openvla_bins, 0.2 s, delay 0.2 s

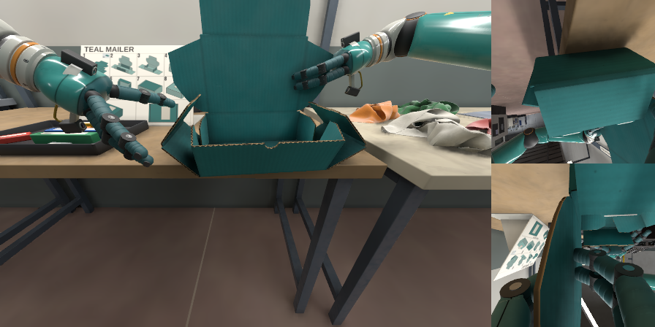R 126 -197 387, -93 31 17, 1 52 -85, 0, tips 0 -7 145, 12 7 146, -12 7 146. L -145 -69 289, 80 35 48, -16 -66 74, 126, tips 0 90 136, 12 -87 139, -12 -102 129. Base. Head 0 28. Camera 963, 0 -88 -47

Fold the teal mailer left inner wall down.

128 128 128 128 128 128 1 128 128 128 128 128 128 128 128 128 129 128 125 129 127 126 255 128 122 129 128 135 128 128 128 128 128 128 128 128 128
